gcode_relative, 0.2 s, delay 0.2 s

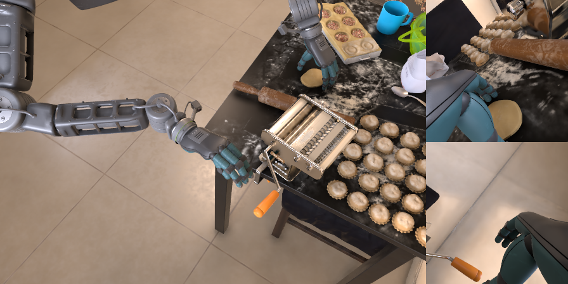R 677 -120 156, 77 10 -63, 63 10 77, 70, tips 15 4 124, 21 89 125, 4 89 125, -13 90 121. L 518 351 14, 0 0 -100, -100 -4 0, 91, tips 15 6 124, 20 -100 125, 4 -99 125, -12 -100 122. Base. Camera 940 -398 886, -42 34 -84, 63 78 0

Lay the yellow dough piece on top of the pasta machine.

T2 G91 G1 X0.0 Y0.4 Z-0.2 A0.0 B0.0 C0.0 S78.2
T2 M100 (thumb) 0.1 -3.5 0.1
T2 M100 (index) -0.1 3.4 0.1
T2 M100 (middle) 0.0 2.0 0.0
T2 M100 (ring) 0.0 2.1 0.0
